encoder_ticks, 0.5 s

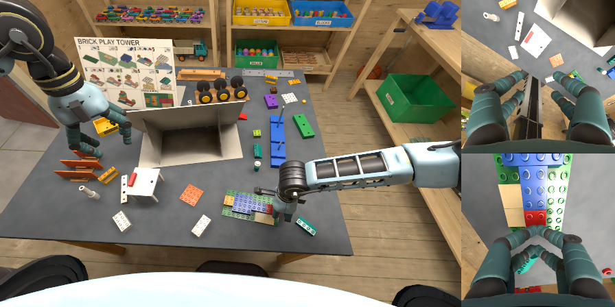R joints 82 38 -122 117 -116 65 -84, 337 -145 838, 0 -8 -100, 99 -15 1, 0, tips 18 -6 129, 19 3 130, -19 -1 129, -19 -10 130. L joints 88 77 -71 124 -76 105 -3, 363 289 1131, -7 -5 -100, 62 -78 0, 44, tips 18 30 131, 19 -30 131, -19 -31 131, -19 30 131. Torso joints 778. Base. Head 4 56. Camera 125 6 1466, 55 4 -83, 7 -100 0
2977,2481,656,3376,728,2790,1093,0,18,-6,129,19,3,130,-19,-1,129,-19,-10,130,3052,2929,1237,3458,1187,3237,2019,44,18,30,131,19,-30,131,-19,-31,131,-19,30,131,778,0,0,2048,2095,2686

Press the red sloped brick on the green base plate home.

2993,2470,668,3391,753,2822,1101,7,18,-21,130,19,18,129,-19,18,129,-19,-20,129,3051,2931,1236,3461,1187,3236,2019,44,18,31,131,19,-30,131,-19,-30,131,-19,30,131,778,0,0,2048,2095,2686
